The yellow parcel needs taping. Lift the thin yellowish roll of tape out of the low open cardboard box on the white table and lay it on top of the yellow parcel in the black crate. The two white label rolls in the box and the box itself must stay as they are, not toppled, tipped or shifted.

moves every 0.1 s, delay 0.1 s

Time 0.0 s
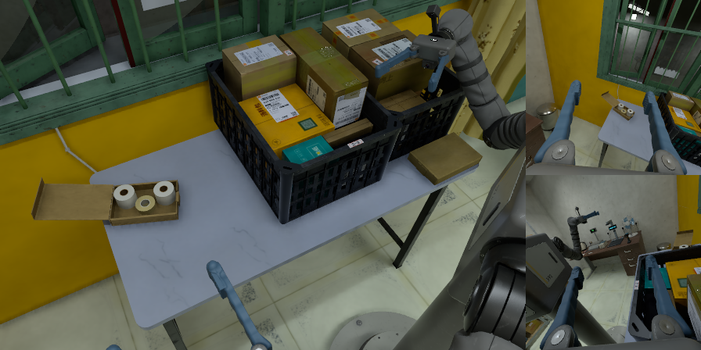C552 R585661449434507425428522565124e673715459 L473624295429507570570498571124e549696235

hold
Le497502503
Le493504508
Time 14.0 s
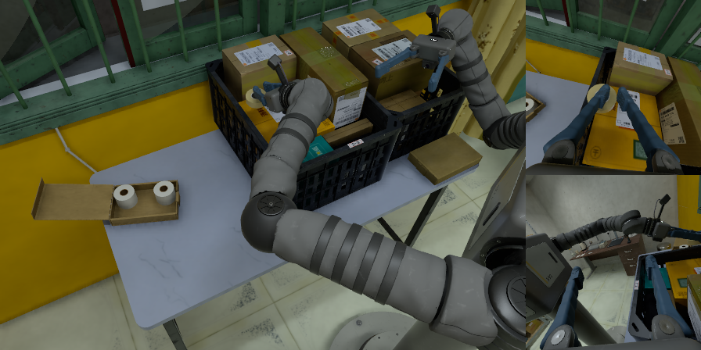C552 R585661449434507425427522565124e673715459 L502686471458550576585494552015e506647342

L536541518500501500500e532456543
L523542511e535457539
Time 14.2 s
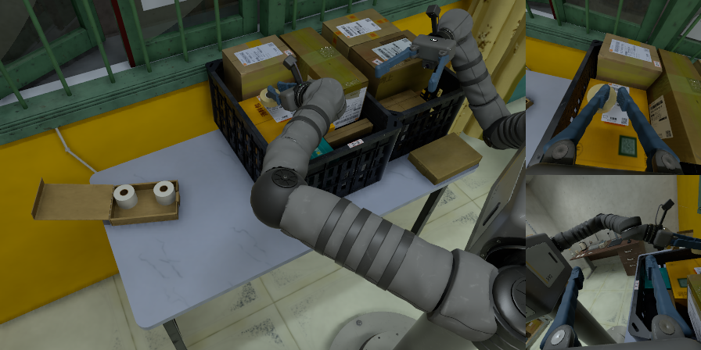C552 R585661449434507425427522565124e673715459 L512691476459550576586494550015e510641349

L512536505e534461533
L506528502e535464530
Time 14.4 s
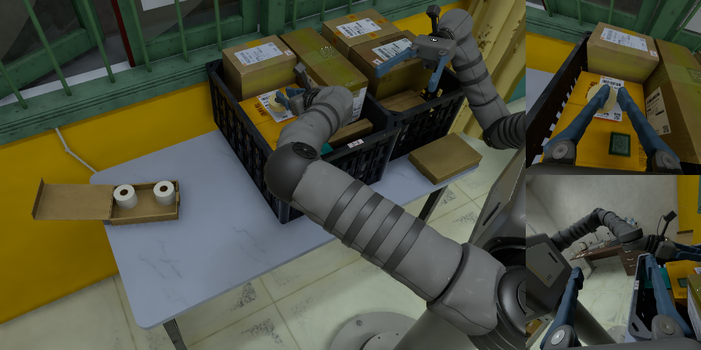C552 R585661449434507425427522565124e673715459 L517699478459549577586494550015e516634356

L503521501e540463529
L500516499e543464528
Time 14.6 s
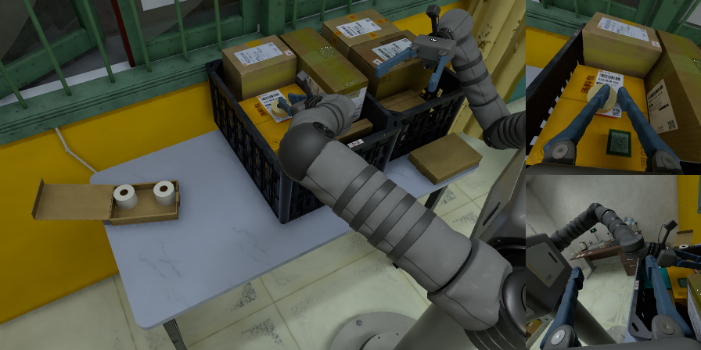C552 R585661449434507425427522565124e673715459 L518704479459549577587494550015e522628361

Le534473521
hold
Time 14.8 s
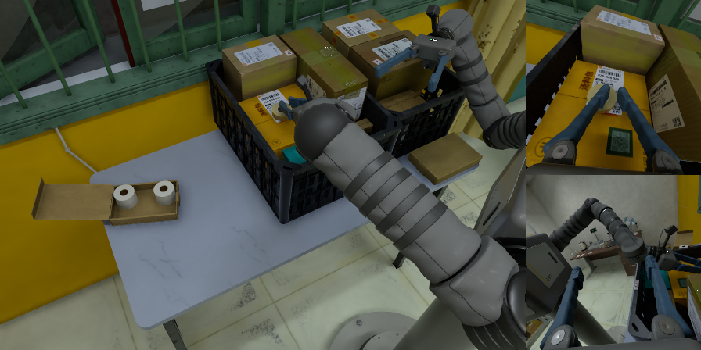C552 R585661449434507425427522565124e673715459 L518707479460549577587494549015e528622366

L498504499499499499500
hold
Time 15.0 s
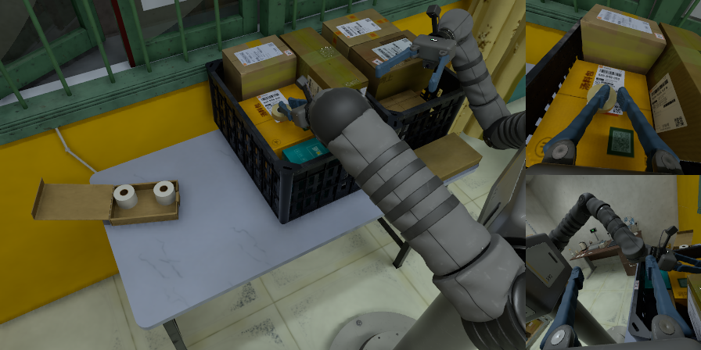C552 R585661449434507425428522565124e673715459 L518707479459550577587495550015e533618369

hold
hold
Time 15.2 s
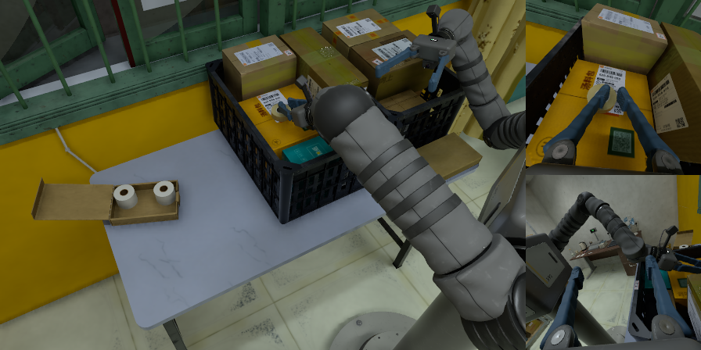C552 R585661449434507425428522565124e673715459 L518707479459550576586495550015e534617369

L500503500501500499510
L500503500501500499509
hold
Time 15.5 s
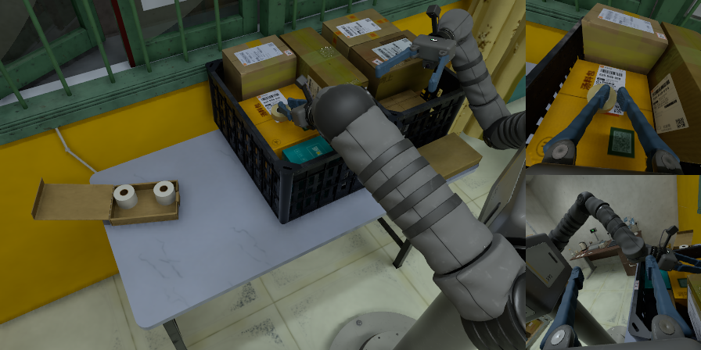C552 R585661449434507425428522565124e673715459 L518707479459550576586495550015e534617369

hold
hold
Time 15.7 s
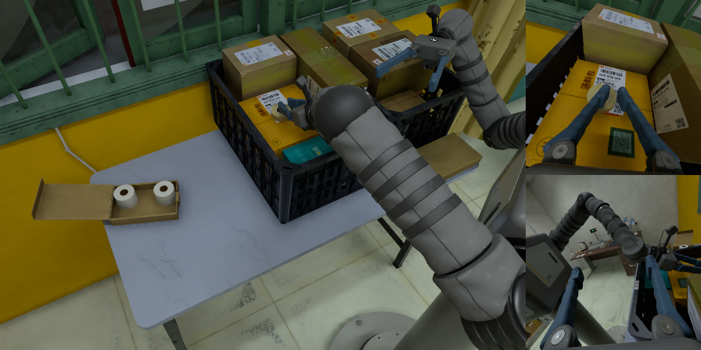C552 R585661448434507425428522565124e673715459 L518707479459550576586495550015e534617369

hold
L501498499
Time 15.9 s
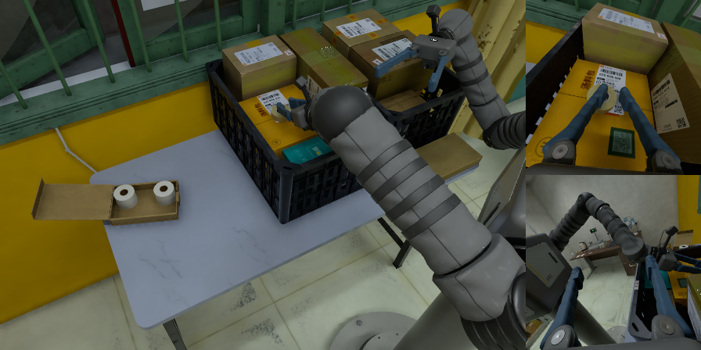C552 R585661448434507425428522565124e673715459 L518708479459550576586494550024e534618369

L502491497499500499500e493496493
L504480493498500499505e488490486
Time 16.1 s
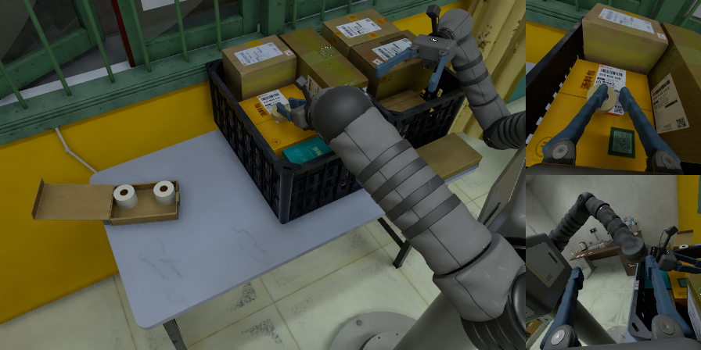C552 R585661449434507425428522565124e673715459 L518708479459550576586494550024e534618369

L506467489497500498500e485481479
L510456484496500498540e489469474
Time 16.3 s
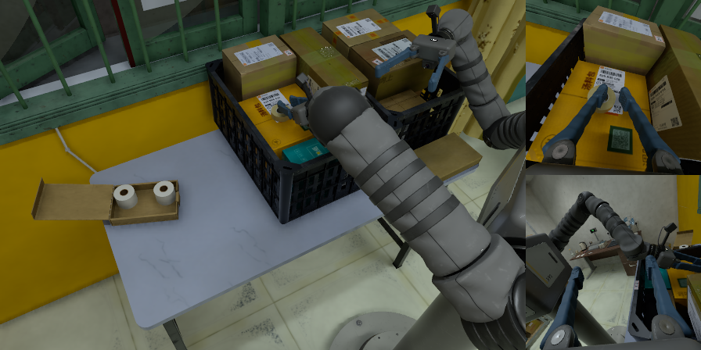C552 R585661449434507425428522565124e673715459 L518704477459551575586494550024e532616367

L513448478494500497540e499454472
L516446473493501496540e508445471
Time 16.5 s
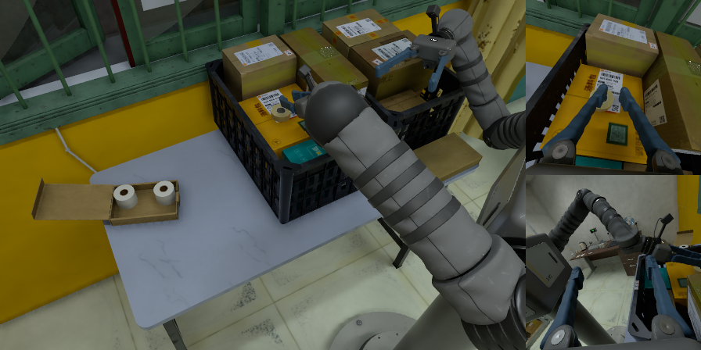C552 R585661449434507425428522565124e673715459 L520696475460554574586494551024e530612363

L518447469492501496540e515442470
L518453469493500496540e516448470
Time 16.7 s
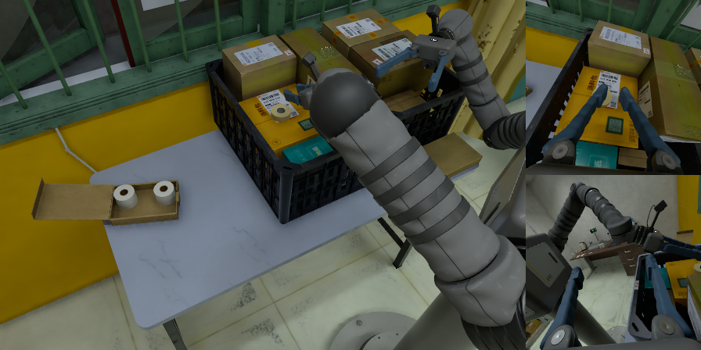C552 R585661449434507425428522565124e673715459 L522687470461557572586495551024e530603358

L517460472494500497540e516457473
L514469477496500497540e513467477
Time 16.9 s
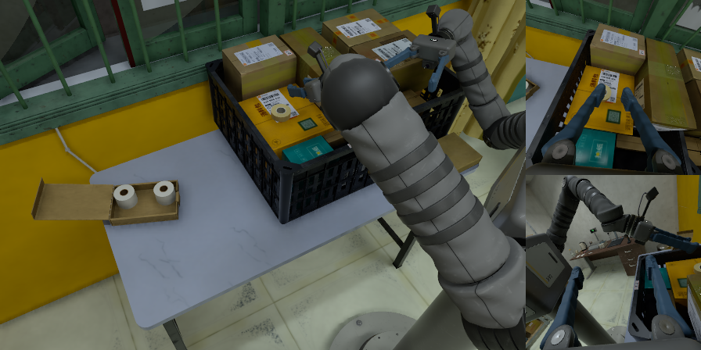C552 R585661449434507425427522565124e673715459 L525679465462561570586495551045e533594353

L510477482497500498540e509477482
L506486488498500499540
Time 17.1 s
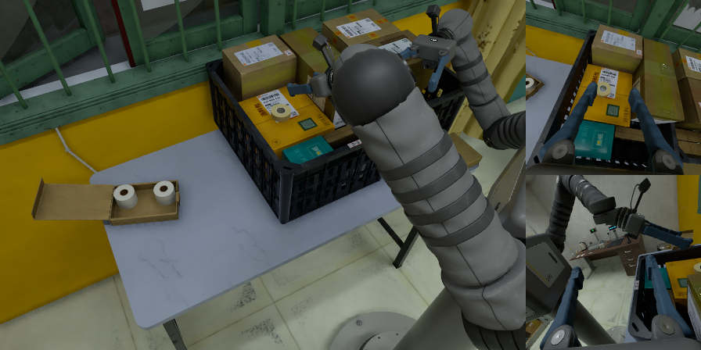C552 R585661449434507425427522565124e673715459 L528674461463563569586494551064e535588349

L503493494499500500540
L501498498499500500540
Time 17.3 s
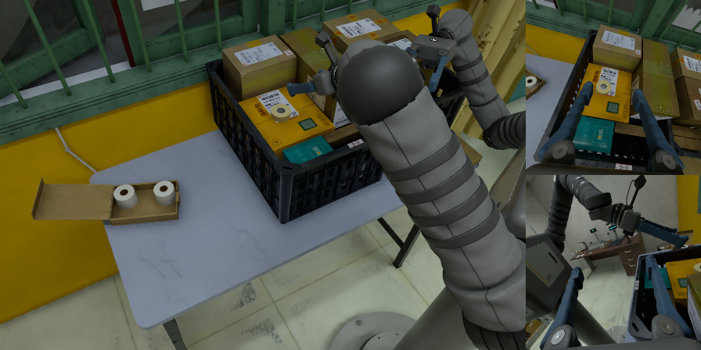C552 R585661449434507425428522565124e673715459 L529672459464564568586495551093e536585346

L500499500499500500521
hold
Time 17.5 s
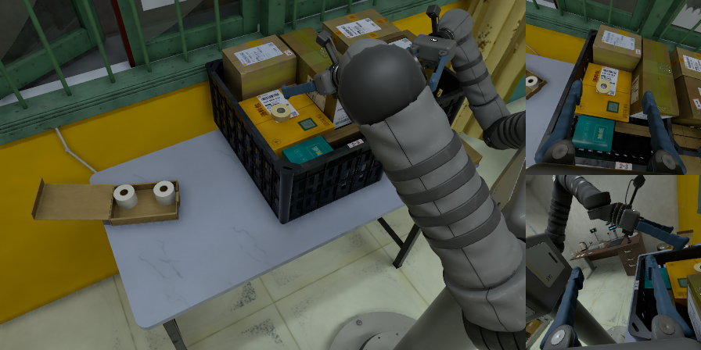C552 R585661449434507425428522565124e673715459 L529671459464564568586495551123e537584346

L500500500500500500500
hold
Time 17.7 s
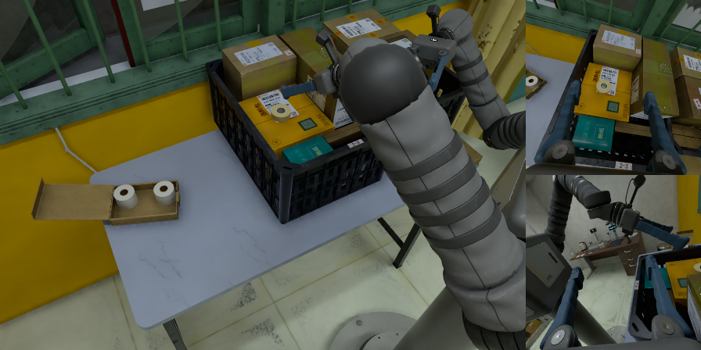C552 R585661449434507425428522565124e673715459 L529671459464564568586495551124e537584346

hold
hold
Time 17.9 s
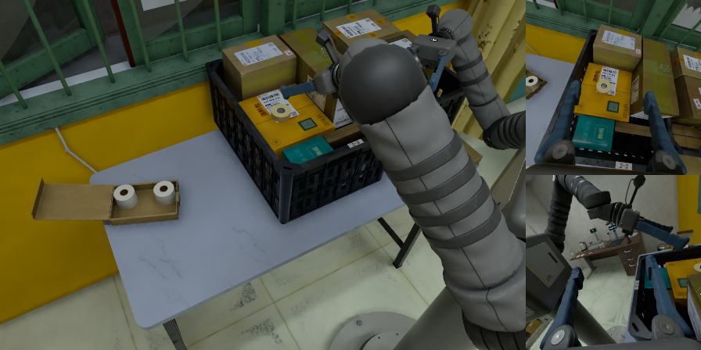C552 R585661449434507425428522565124e673715459 L529671459464564568586495551124e537584346

hold
hold
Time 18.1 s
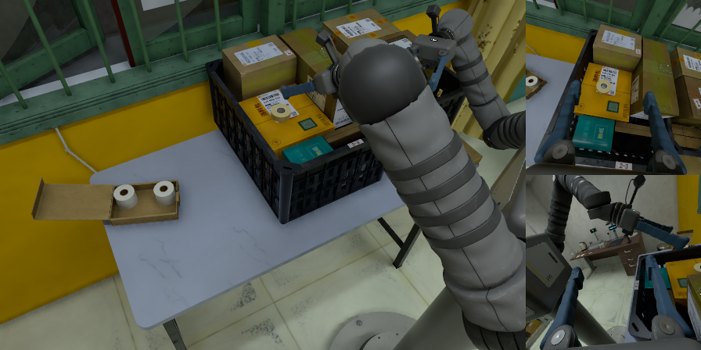C552 R585661449434507425428522565124e673715459 L529671459464564568586495551124e537584346

hold
hold
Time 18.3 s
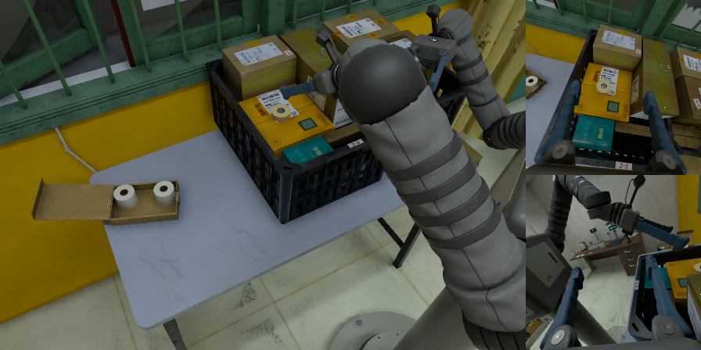C552 R585661449434507425428522565124e673715459 L529671459464564568586495551124e537584346

hold
hold
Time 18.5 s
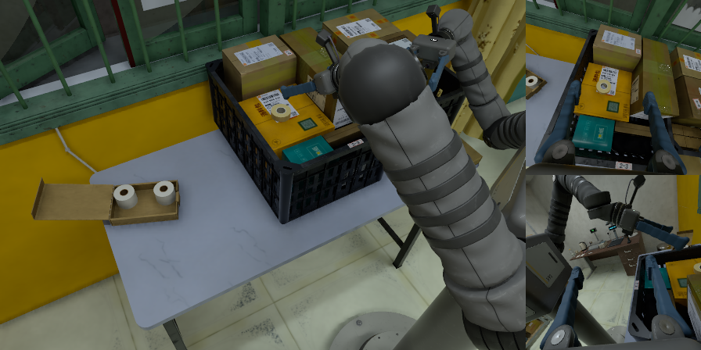C552 R585661449434507425428522565124e673715459 L529671459464564568586495551124e537584346

done
